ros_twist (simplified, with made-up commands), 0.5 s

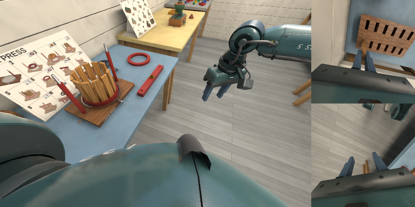R 447 -119 899, 0 0 -100, -49 87 0, 54. L 1 812 868, 0 0 -100, -13 -99 0, 11. Base. Head 14 51. Camera 103 19 1219, 61 16 -77, 25 -97 0

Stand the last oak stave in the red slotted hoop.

right_twist: {linear: {x: 0.000, y: 0.000, z: 0.000}, angular: {x: 0.00, y: 0.00, z: 0.00}}
right_gripper: {position: 0.054}
left_twist: {linear: {x: 0.004, y: -0.002, z: 0.067}, angular: {x: 0.00, y: 0.00, z: -0.01}}
left_gripper: {position: 0.000}
cmd_vel: {linear: {x: 0.000, y: 0.000}, angular: {z: 0.000}}
head: {pan: 0.00, tilt: 0.00}
